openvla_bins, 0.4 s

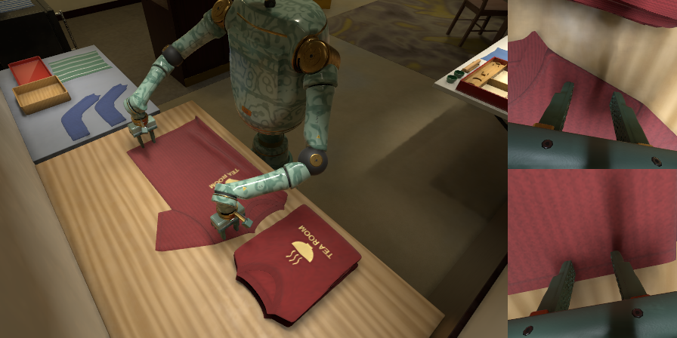R -491 -122 1386, -2 69 73, -77 46 -45, 45. L -86 224 1066, 0 69 73, -77 46 -44, 46. Base. Camera 949, 0 -68 -73

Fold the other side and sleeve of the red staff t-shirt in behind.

128 131 131 128 128 128 104 128 131 131 128 128 128 106 128 128 128
